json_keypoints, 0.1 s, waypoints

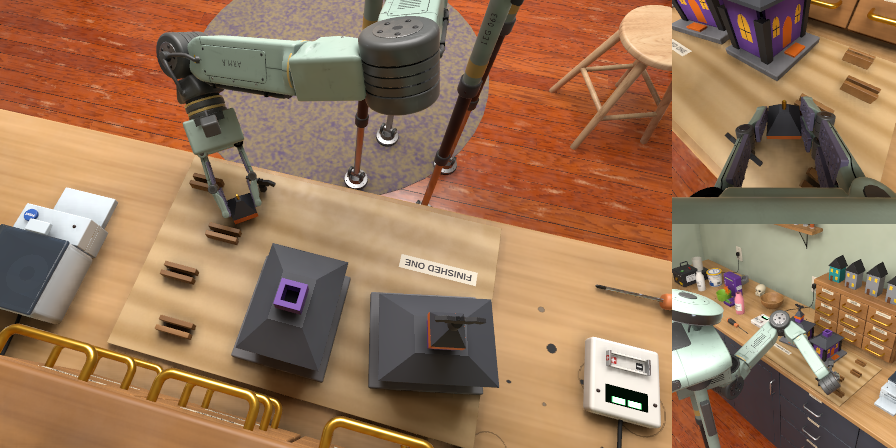R 712 -75 50, 51 64 -57, 78 -62 0, 41. Base. Camera 920 242 713, -35 -21 -91, -51 86 -1
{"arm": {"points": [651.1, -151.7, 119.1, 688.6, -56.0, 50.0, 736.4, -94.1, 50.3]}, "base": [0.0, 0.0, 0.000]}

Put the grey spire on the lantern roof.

{"arm": {"points": [650.4, -151.0, 125.2, 692.5, -58.7, 56.1, 732.5, -91.4, 56.1]}, "base": [0.9, -0.3, 0.000]}
